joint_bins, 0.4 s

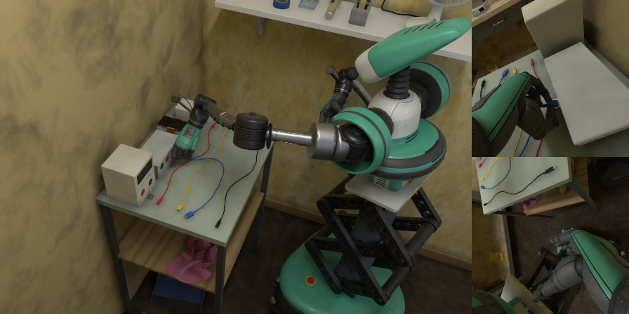R joints 12 20 -8 137 -99 112 -103, 258 -43 923, -72 64 -24, 55 32 -77, 96, tips 15 -12 123, 21 106 124, 4 106 125, -13 107 122, -28 104 102. L joints 106 45 -118 71 -111 92 -29, 596 435 835, 24 13 -96, 44 -90 -1, 2, tips 17 -34 106, 18 -57 108, 7 -44 68, -10 -40 60, -21 -40 55. Torso joints 202. Base. Camera -314 1150 1901, 48 -55 -68, -71 -70 6

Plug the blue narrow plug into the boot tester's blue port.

128 128 128 128 128 128 128 255 128 128 128 128 128 128 128 128 128 128 128 128 128 128 128 128 128 128 128 128 128 128 0 128 128 128 128 128 128 128 128 127 128 128 127 128 127 126 128 128 128 128
